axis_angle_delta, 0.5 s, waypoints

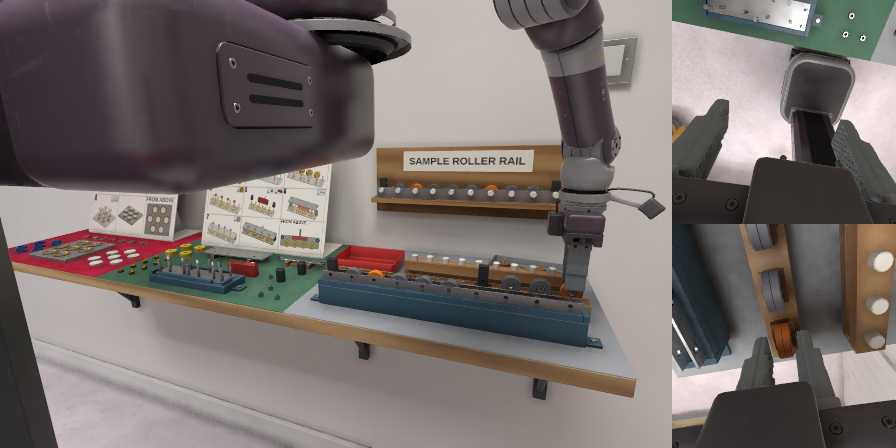R 508 -432 68, 0 0 -100, 100 0 0, 24. L 332 253 310, 0 0 -100, 0 -100 0, 94. Base. Camera -197 -317 326, 88 40 -24, 41 -91 -4

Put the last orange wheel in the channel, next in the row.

right position: 0.0 -0.1 -0.1; rotation: -0.29 0.94 -0.16 0.4; gripper: 0.0
left position: -0.1 0.1 0.0; rotation: -0.49 -0.87 0.03 0.1
base: 0.0 0.0 0.0
